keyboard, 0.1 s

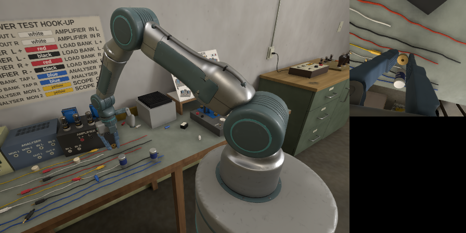R -331 535 700, 0 100 1, 85 0 53, 23. Base. Camera 589, -3 49 87, 100 7 0

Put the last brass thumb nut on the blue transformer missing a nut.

> d4 r21 w5 x23
